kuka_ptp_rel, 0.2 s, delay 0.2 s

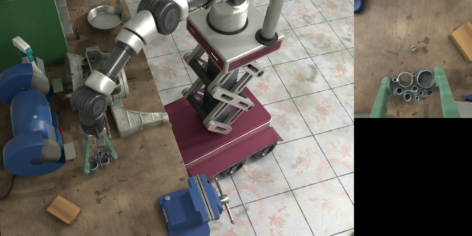R joints -16 69 14 42 -5 60 -74, 738 305 69, 9 21 -97, 99 10 11, 86. Torso joints 270. Camera 866 943 1244, -31 -47 -83, -86 51 3

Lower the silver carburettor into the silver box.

PTP_REL {A1 -0.80, A2 -3.89, A3 -1.88, A4 1.73, A5 0.65, A6 0.92, A7 8.58}
GRIP(76.8)
